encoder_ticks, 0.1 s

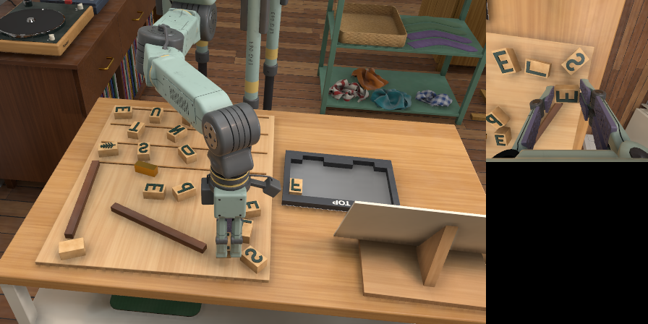R joints -7 103 -95 43 -77 96 -62, 826 329 68, 0 0 -100, 93 37 0, 44. Torso joints 618. Base. Camera 1369 521 728, -73 -23 -64, -33 94 3
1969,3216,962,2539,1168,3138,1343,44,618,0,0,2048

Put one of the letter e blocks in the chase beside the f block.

1991,3237,976,2628,1184,3141,1429,38,618,0,0,2048
